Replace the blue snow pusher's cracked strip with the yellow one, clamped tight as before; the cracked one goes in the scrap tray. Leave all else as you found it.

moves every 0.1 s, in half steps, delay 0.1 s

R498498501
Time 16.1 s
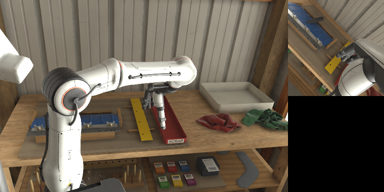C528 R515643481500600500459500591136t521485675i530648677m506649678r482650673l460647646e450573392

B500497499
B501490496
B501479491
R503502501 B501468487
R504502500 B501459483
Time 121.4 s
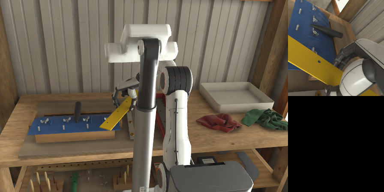C528 R477680559497600503409496540057t522526677i534604678m509604678r485560580l469559572e530589452

R430496459502536501500
R430494459500536500500
R434494460500534500500
R441496464502530501500t502520496m499489497r500501499
R447496467502528501500
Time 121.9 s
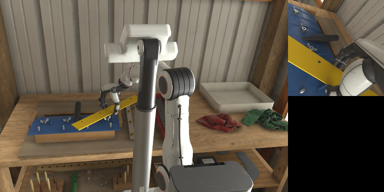C528 R457679547498600503429496571057t522526677i534604678m509604678r485560579l469559572e527585436

R452496471502528501500
R457496476500528500500
R453496475499528502500
R446498471499526502500
R437500466502524501500
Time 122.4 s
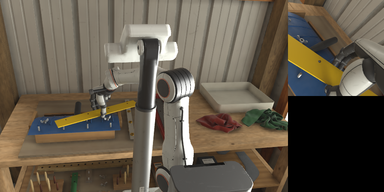C528 R445679541499600504448496585057t522527676i533605678m508604678r486561579l469559572e526585433

R426500466502528501500
R419502464500532500500
R414504465500534500500
R412504464500536500500
R435502472500526500500
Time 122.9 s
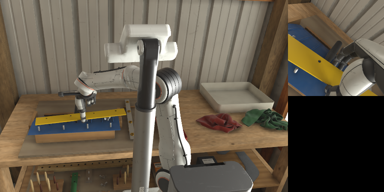C528 R423680531500600504474496597057t522527676i533605678m508604678r486561579l469559572e516587435

R473500486500512500500
R501498498499502502500
hold
hold
R506502485
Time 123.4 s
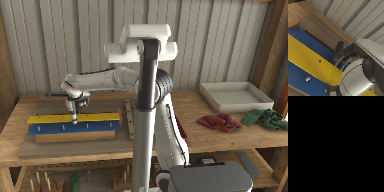C528 R417681528500600504483496598057t523527676i533605678m508604678r486561579l469559572e509589437

R509508465t500520497i499490498m500489497
R513512450501498502500
R514512448
R512508462500498500500
hold
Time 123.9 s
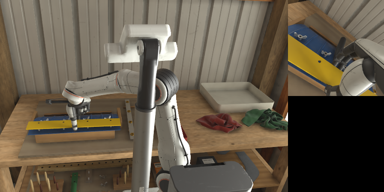C528 R419684517499600505482495598057t522526677i533604678m508604678r486561579l469559572e514586432

hold
R502498501
hold
hold
R500502500498502499500
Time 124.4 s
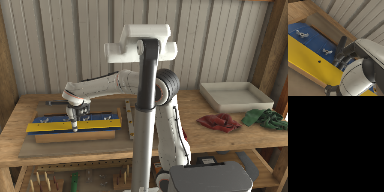C528 R419684517499600504482496598057t522526677i533604678m508604678r486561579l469559572e514586432

R500506500
R502506501
R502502501
R502500499
R503500497
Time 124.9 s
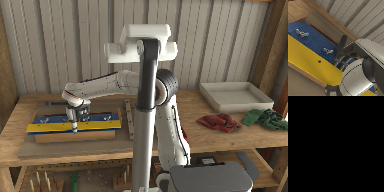C528 R419686517499600503482496598057t522526677i533604678m508604678r486561579l469559572e513587433

R501500498
hold
hold
R503496497
hold
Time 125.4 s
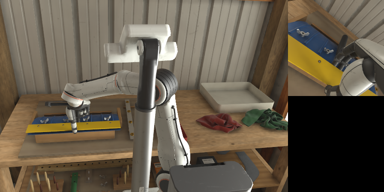C528 R419686517499600504482496598057t522526677i533604678m508604678r486561579l469559572e513587433

R502498499
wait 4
R504498501t499521497
hold
hold
hold
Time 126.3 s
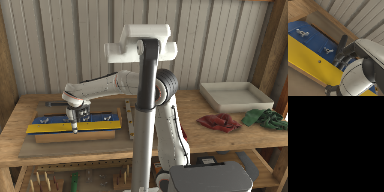C528 R419686517499600503483496598057t521526677i533604678m508604678r486561579l469559572e513587433

R502502499
R502508499502500499500
R503512497508500500500
R503510497512500501500
R503508497516500502500
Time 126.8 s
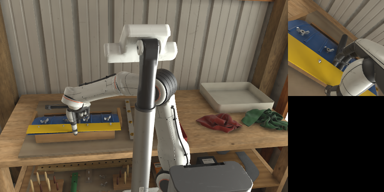C528 R419689517499600507483493598057t521526677i533604678m508604678r486561579l469559572e513587433

R503510495518500503500t500516497i500493499m500492498
Rt500505499i500498499m500497499
R501502498t500499500i500501500m500501500
Rt500499500i500501500m500501500
Rt500499500i500502500m500502500
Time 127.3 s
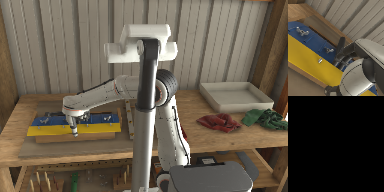C528 R419691517498599516483484597060t522524677i534605678m509605678r486561579l469559572e513587432

Rt500498500i500503500m500503500
Rt500497500i500503500m500504500
Rr500500501l500500501
Rt500499500i500501500r500496504l500499502
Rt500501500i500501500m500501500r500497509l501497508
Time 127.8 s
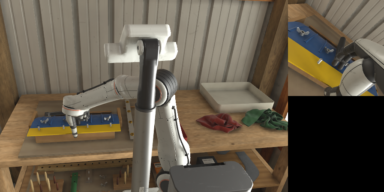C528 R419690517498599516483484597066t521521677i534608678m509609678r486559581l468559573e513587432

Rt500502500r500499506l501498505
Rr500500504l501498507
Rr500500503l501499506
R502496499
R504478501491504502500r500500503
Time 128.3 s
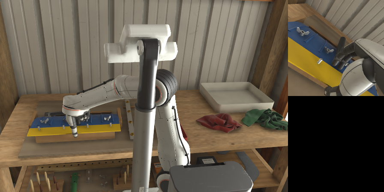C528 R419690517498599516483484597065t522523677i534609678m509610678r486557589l470555583e513587432

R503456503483508502500r500500503
R503446505479508501500r500500503
R506450508480510499500t500504500i500498501m500497500r500500503
R527468524487520501500t500509500i500492501m500491500
R548490538496532501500t500513499i500488500m500488500
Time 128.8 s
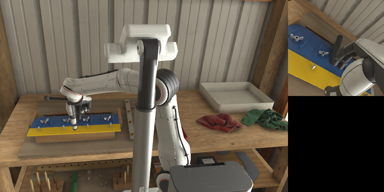C528 R420680518498600502491498600062t522525677i534608678m509608678r486557593l470555584e514587432

R560502545498538499500t500502500i500498500m500499500
R560502547500538500500t500507499i500497499m500498499r500500498l500500499
R561500550500538500500t499500500i500497500m500497500r500499500l500500501
R562500548501538498500t500504500i500494500
R560500547501538498500t500503500m500496500r500500501l501500501
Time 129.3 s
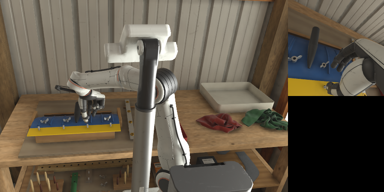C528 R437680532497600500529501596042t521534677i534597678m509598678r486557594l470555585e513588437

R562502548501538498500t500506499i500497499r500501499l501500499
R561500550501538498500t501513497i499494498m500494498r500500496l501500496
R562502548501538498500t500501500i500499500m500499500r499500500l500500499
R562500548501538498500t500504499i500498500m500497499r500500499l500500499
R560502547501538498500t499493502i501503501m500502501r500500502l500500502
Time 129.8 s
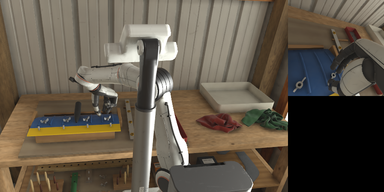C528 R452681544497600500558502581029t522543675i533593677m509594677r486557592l470555583e510590443

R560500547502538499500
R562502548501538498500r500500502
R562500548501538498500i500501500
R558500547501538498500
R555502542501538498500
